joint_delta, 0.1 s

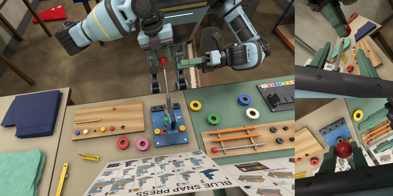R joints 130 36 -69 113 -78 97 -87, 444 -103 304, 20 22 -96, 18 95 26, 31. L joints 78 30 -44 113 -71 41 -92, 462 -34 286, 0 -100 0, -58 0 -82, 56. Torso joints 397. Base. Camera 874 -173 734, -54 -2 -84, 11 99 -9

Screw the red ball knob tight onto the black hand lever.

R494500497499493496497492 B500500500
